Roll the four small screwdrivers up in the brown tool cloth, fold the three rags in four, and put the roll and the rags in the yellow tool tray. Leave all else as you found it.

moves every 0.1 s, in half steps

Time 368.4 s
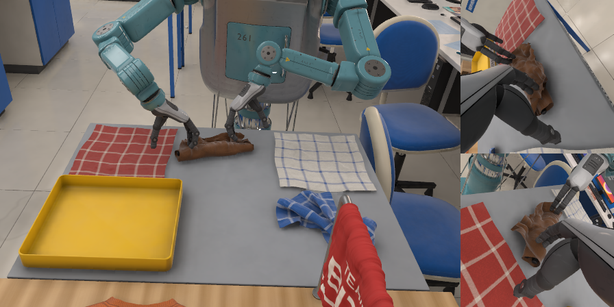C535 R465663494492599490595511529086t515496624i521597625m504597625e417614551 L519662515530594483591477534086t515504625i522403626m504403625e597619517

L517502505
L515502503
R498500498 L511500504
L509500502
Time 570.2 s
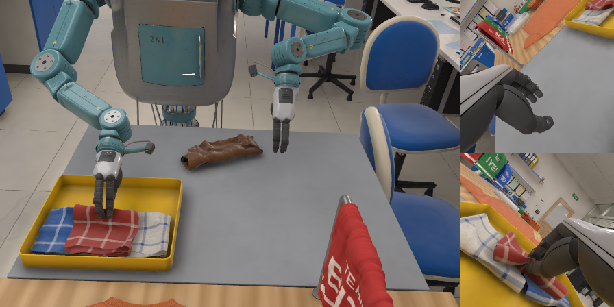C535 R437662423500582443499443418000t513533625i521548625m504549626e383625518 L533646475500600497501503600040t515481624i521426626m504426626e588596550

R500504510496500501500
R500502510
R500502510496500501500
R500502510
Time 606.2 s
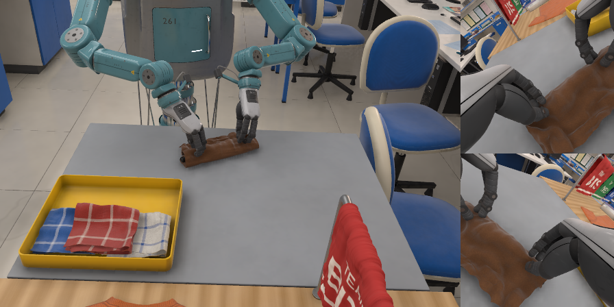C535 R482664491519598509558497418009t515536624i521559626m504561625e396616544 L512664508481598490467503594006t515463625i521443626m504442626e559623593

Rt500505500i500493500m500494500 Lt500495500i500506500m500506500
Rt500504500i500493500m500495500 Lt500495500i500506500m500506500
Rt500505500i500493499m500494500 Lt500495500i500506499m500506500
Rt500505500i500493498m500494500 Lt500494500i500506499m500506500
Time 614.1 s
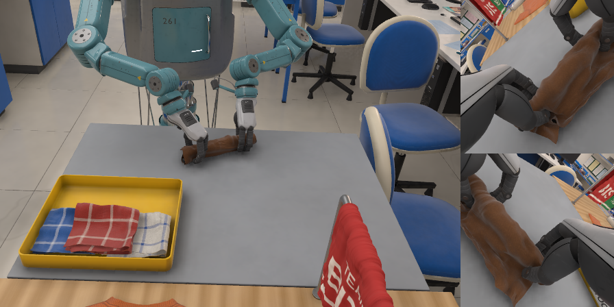C535 R482670490507600503567498426015t516523625i522553626m504552626e401616544 L513671507495600499479500598012t517469623i521440624m505443624e556623589

Lt500493499i499506499
Rt501522495m500493497 Lt499497500i499504499m500502500
Lt499496500i500505499m500502500
Lt500494499i500506499m500503500
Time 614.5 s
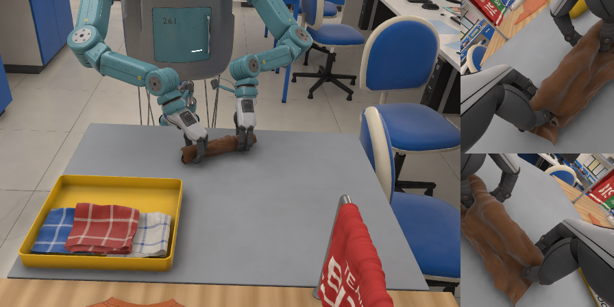C535 R482670490507600503567498426015t516523625i523553626m504553626e401616544 L513671507495600499479500598014t516470624i521440625m504444624e556623589

Ri497487495
Rm500492497 Lt500492498i500507498m500504499
Li500508498
Rt501522494 Lt500491498m500504499
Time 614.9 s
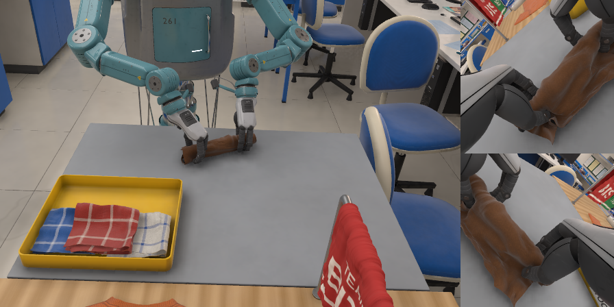C535 R482670490507600503567498426015t516523625i521553626m504553626e401616544 L513671507495600499479500598012t516470624i521440626m504445625e556623589

Rt501523494i499486494m501492496
Lt500490498i499509497m500504499
hold
Ri498486495 Lt500489497m500505498
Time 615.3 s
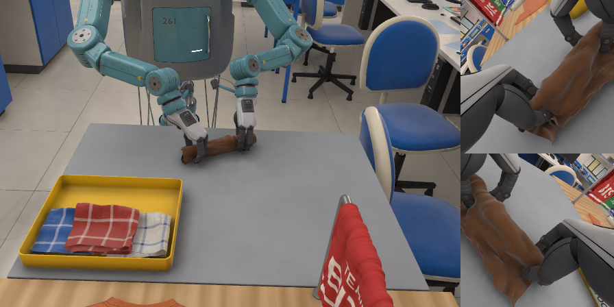C535 R482670490507600503567498426015t517523625i523553626m504552626e401616544 L512671507495600499479500598012t516470624i521441626m504446625e556623589

Lt500487497i499510497
hold
L500502500
Lt500486496i500511496m501506498
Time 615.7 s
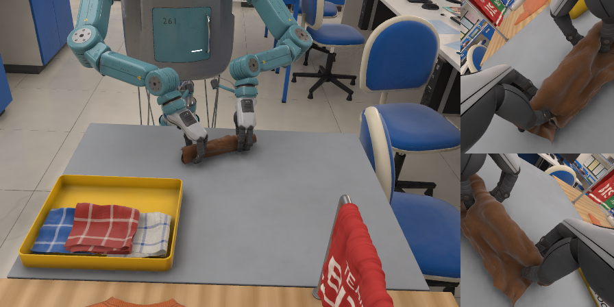C535 R482670490507600503567498426015t517523625i523553626m504552626e401616544 L512671507495600499479500598012t516470624i521441626m504446625e556623589

hold
Lt501484496i499512496
Li499512496
hold
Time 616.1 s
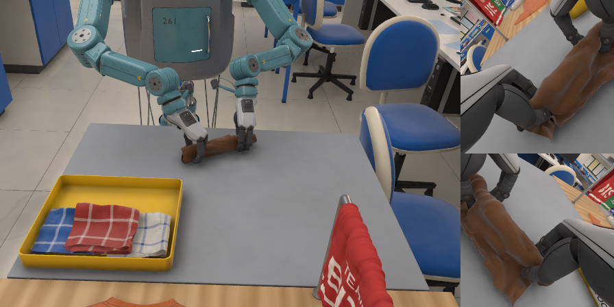C535 R482670490507600503567498426015t517523625i523553626m504552626e401616544 L512671507495600499479500598009t516469624i521442626m505448625e556623589

Lm500505498
Li499512496
L500500500m500506498
R498502502 L500498500t500484496
R498498500 L500494500t500484495
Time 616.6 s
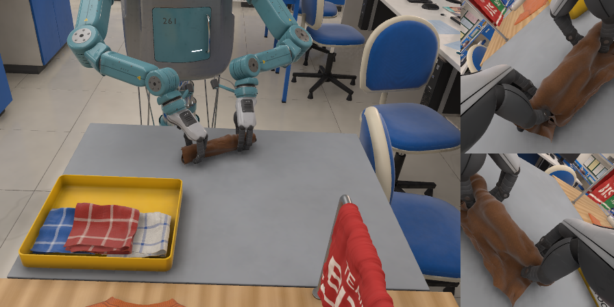C535 R482670490507600503567498426015t517523625i523553627m504552626e401616544 L512670507495600499479500598009t516469624i521442626m504448625e556623589

R500494500 L500490500i500513496
R500488500 L500488500t500489497i500510497m500504498
R500486500 L502486500t499491497
R500486500 L500486498t500489497
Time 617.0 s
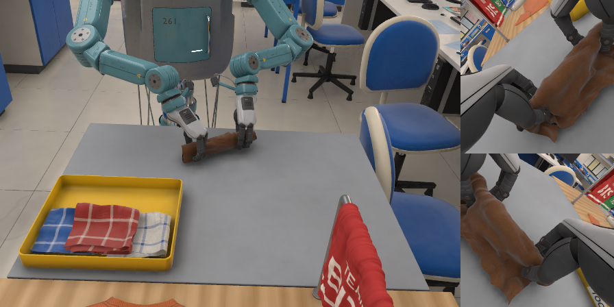C535 R482668490507600504567498426015t517523625i523553626m504553626e400615544 L512668507495600499479500598009t516469624i521442626m504449625e556622589

R500486500 L500486498t500487496i499512496m500505498
R500488500 L500488500t500485496i499512496
R500490500 L500490500t500483495i499513495m501505497e506490497
R500492500 L500494500m501505497
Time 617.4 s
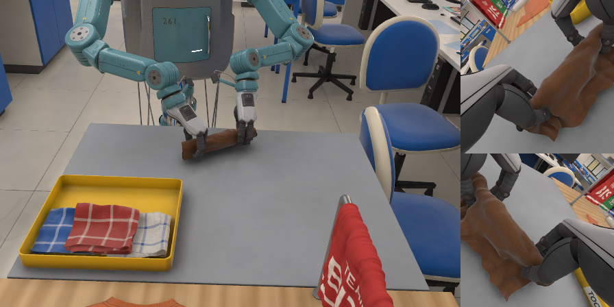C535 R482666490507600504567498426015t518523625i523553626m504553626e400614544 L512666507495600499479500598008t516469624i521442626m504449625e557621589

R500494500 L500496500
L500496500
hold
hold
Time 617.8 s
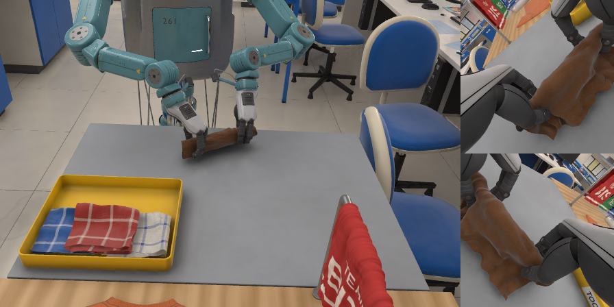C535 R482665490507600504567498426015t518523625i523553626m504553626e400614543 L512665507495600499479500598007t516469624i521443626m504450625e557620588

hold
R500500500
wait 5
R500496500 L500496500
R500490500498498498500 L500490500498500498500
R500484498496500499500 L500484498495502497500
R498482498496500499500 L500482498493502497500
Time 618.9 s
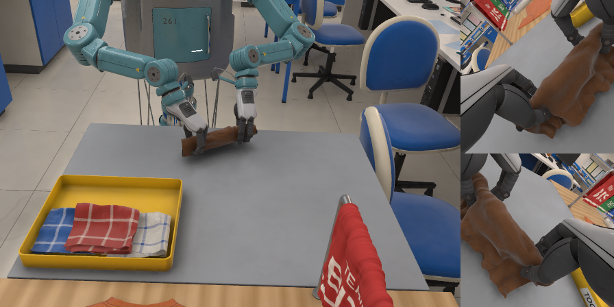C535 R482663490507600502567497426015t518523625i523553626m504553626e399614543 L512663507496600497479502598007t516469624i521443626m504450625e557620588

R497478496495500497500 L497480496493500497500
R497478496493500495500e485490497 L497478496493500497500
R495478495493500497500 L497478494493502497500
R495478495493500497500 L497478494493502497500
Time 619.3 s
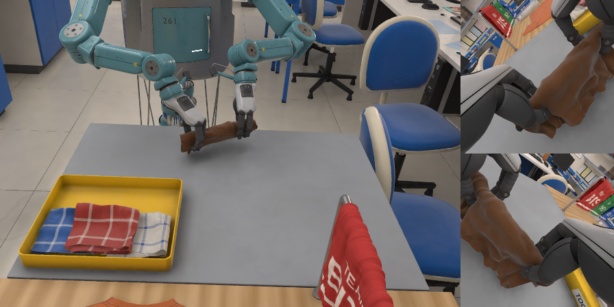C535 R481658489510600498567492426015t518523625i523553626m504553626e396612543 L512659506498600492479507598007t516468624i521443626m504450625e558619588

R497480494491502496500 L497480493493502495500
R495482493491502496500 L497480493491502496500
R493482493491502496500 L494480491491502496500
R493480493491502498500 L494480489491502496500
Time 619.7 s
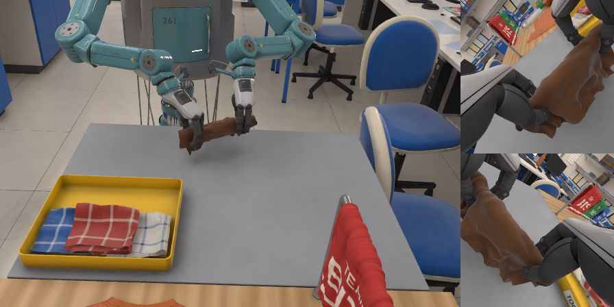C535 R480654487513599491565485426015t518523625i523553626m504553626e393612543 L511655504500599486481514597007t516468624i521443626m504450625e557618587

R490482492491502498500 L491482487491504496500
R490482490491502496500 L491484487491504496500
R490484490491502496500 L491486487493504497500
R490486490493504497500 L491486487493504497500
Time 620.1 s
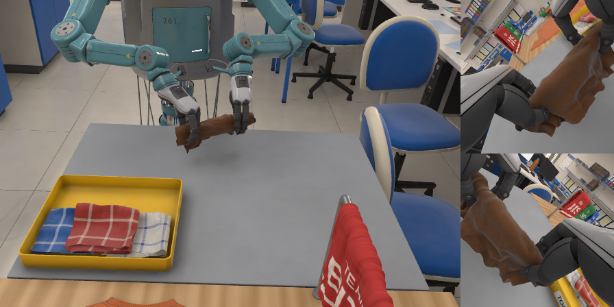C535 R479651485515598486563479425015t518523625i523553626m504553626e390612543 L510651501503598481483519597006t516468624i521443626m504450625e556617586

R490490492493504497500 L493488487493504497500
R493492493493502497500 L496490489493504497500
R495494495 L497494493495502497500
R497496496498500498500 L497496496496502499500
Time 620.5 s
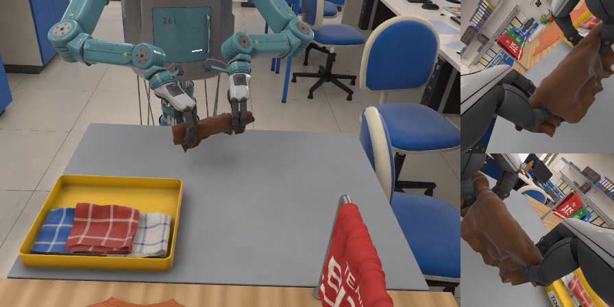C535 R477648483517597481561474425015t518523625i523553627m504553626e389612544 L508649498505597476486524596006t516468624i521443626m504450625e555617585

R498498498 L500498498
L500498500500500500500
hold
hold
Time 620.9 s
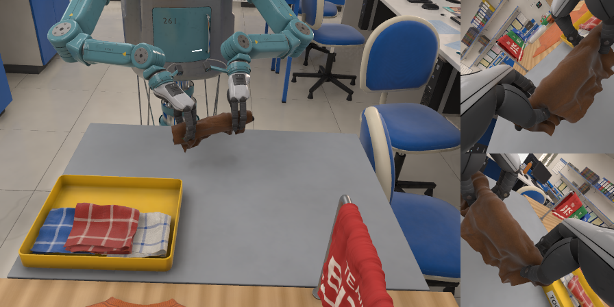C535 R477648483517596480561474425015t518523625i523553627m504552626e388612544 L508649498505597475486525596004t516466624i521443625m504451624e555617585

L500500500
hold
hold
hold
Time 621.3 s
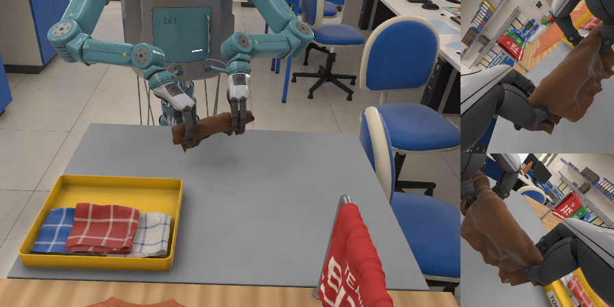C535 R476648483517596480561474425015t518523625i523553627m504552626e388612544 L508649498505597475486525596004t516466624i521443625m504451624e555617585

hold
B504500494
B512499479
B522498461
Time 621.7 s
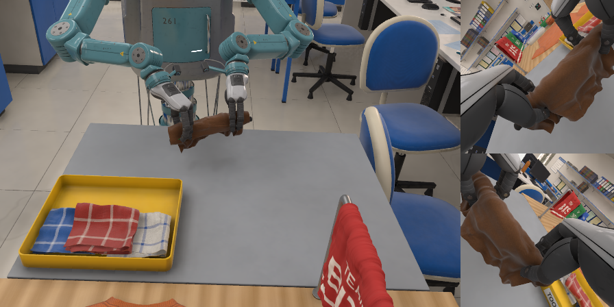C535 R473648481516596479559474424015t518523625i523553627m504552626e386612543 L505648495504597475489525596004t516466624i521443625m504451624e554617580

R497504496500500500500 B530497447
B535496440
R500500500m500492496 B536496438
B533497443
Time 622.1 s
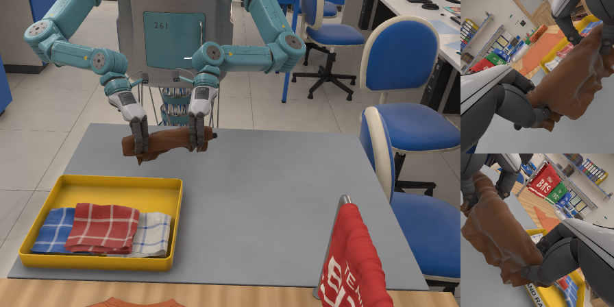C535 R449648467513596477546474415015t518523625i523553627m504552626e370612542 L483649476500597475504525597003t516466624i521443625m504451624e542617549

R500498500 B526498454
Rm501492496 B517498470
Rt498519496i497489496m501493497 B507499488
Rt498514497i497492497m501495498
